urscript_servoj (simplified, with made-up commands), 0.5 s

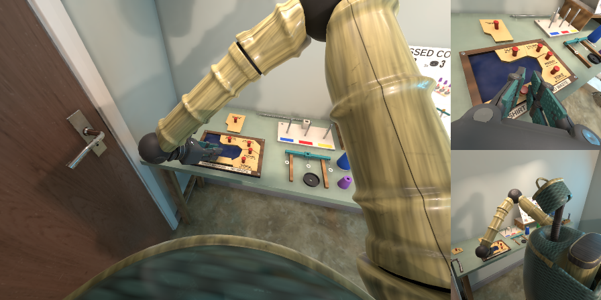R joints 121 -9 60 116 89 98 161, 560 119 859, 57 -56 -60, -71 -71 0, 14. Torso joints 512. Camera 128 11 1359, 66 10 -74, 15 -99 0
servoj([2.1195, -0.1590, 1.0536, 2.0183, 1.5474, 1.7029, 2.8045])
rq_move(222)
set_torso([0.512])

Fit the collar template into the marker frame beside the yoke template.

servoj([2.1094, -0.1675, 1.0450, 2.0183, 1.5415, 1.6984, 2.8168])
rq_move(238)
